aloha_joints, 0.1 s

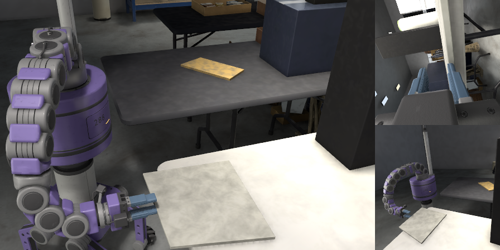R joints 56 32 7 17 73 32 -73, 498 -280 32, 77 64 -1, 0 -1 -100, 36. Torso joints 54. Base. Camera 861 -984 780, -29 80 -52, 94 35 2
[0.970, 0.552, 0.114, 0.291, 1.274, 0.560, -1.277, 0.38, 0.054, 0.000, 0.000, 0.000]

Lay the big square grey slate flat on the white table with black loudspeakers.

[0.922, 0.550, 0.104, 0.300, 1.334, 0.551, -1.297, 0.38, 0.054, 0.000, 0.000, 0.000]
